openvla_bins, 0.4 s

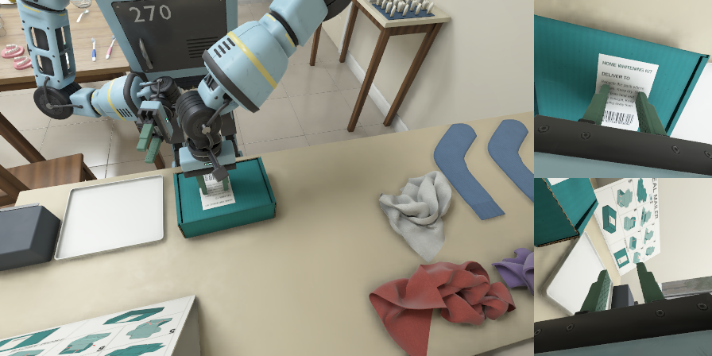R -295 -62 667, -6 86 -51, 0 -51 -86, 40. L -126 21 656, 0 65 76, -97 18 -16, 40. Base. Camera 627, 2 -59 -80

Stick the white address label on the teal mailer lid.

128 128 128 128 128 128 93 128 124 122 128 128 128 93 128 128 128
